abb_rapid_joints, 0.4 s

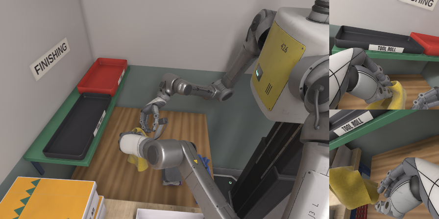R joints 9 12 -31 119 27 -72 80, 520 16 268, -13 85 -52, 90 -12 -43, 16, tips 16 34 135, 25 66 135, 6 66 135, -11 67 132. L joints 19 51 -44 126 25 -42 90, 562 119 336, 4 -74 -67, -100 -6 0, 0, tips 17 -40 136, 24 -55 136, 7 -56 137, -11 -51 132. Torso joints 938. Base. Camera 437 574 885, 3 -75 -66, -100 -8 4
T_ROB_R: MoveAbsJ [8.8,12.1,-31.1,118.9,27.1,-71.8,80.1], vmax, fine, tool0;
T_ROB_R: g_MoveTo 16.1;
T_ROB_R: Set_thumb [15.8,34.1,134.6];
T_ROB_R: Set_index [25.1,66.4,135.4];
T_ROB_R: Set_middle [6.3,66.4,134.9];
T_ROB_R: Set_ring [-11.1,67.4,131.6];
T_ROB_L: MoveAbsJ [19.2,51.4,-44.3,125.7,25.4,-41.8,90.4], vmax, fine, tool0;
T_ROB_L: g_MoveTo 0.0;
T_ROB_L: Set_thumb [16.7,-40.1,135.7];
T_ROB_L: Set_index [24.4,-55.0,135.9];
T_ROB_L: Set_middle [7.4,-55.6,136.8];
T_ROB_L: Set_ring [-11.1,-51.1,131.7];
Set_torso [937.5];
Set_base [0.0,0.0,0.0];

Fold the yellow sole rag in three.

T_ROB_R: MoveAbsJ [7.6,13.2,-36.0,118.3,23.9,-67.9,83.3], vmax, fine, tool0;
T_ROB_R: g_MoveTo 19.8;
T_ROB_R: Set_thumb [15.8,32.1,134.6];
T_ROB_R: Set_index [25.1,67.8,135.4];
T_ROB_R: Set_middle [6.3,67.9,135.4];
T_ROB_R: Set_ring [-11.1,69.4,131.6];
T_ROB_L: Set_thumb [19.6,-63.6,127.4];
T_ROB_L: Set_index [21.6,-41.3,130.1];
T_ROB_L: Set_middle [6.2,-46.7,132.3];
T_ROB_L: Set_ring [-11.1,-51.7,131.6];
